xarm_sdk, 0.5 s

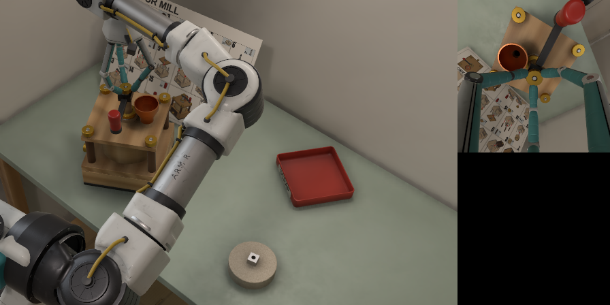R 562 120 266, 0 1 -100, -33 94 1, 22, tips 0 -17 199, 16 11 199, -15 8 199. Camera -316 -581 1272, 61 29 -74, 50 -86 7
arm.set_servo_cartesian([561.7, 119.7, 265.8, 179.6, 0.1, -160.6])
arm.set_gripper_position(109)
arm.move_thumb(0.0, -16.8, 198.6)
arm.move_index(15.5, 10.9, 198.8)
arm.move_middle(-15.0, 8.0, 198.7)

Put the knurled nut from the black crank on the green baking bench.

arm.set_servo_cartesian([560.1, 119.2, 268.4, 179.9, 0.3, -84.7])
arm.set_gripper_position(35)
arm.move_thumb(0.0, -6.2, 195.0)
arm.move_index(2.4, -3.9, 192.9)
arm.move_middle(2.0, 1.9, 193.2)
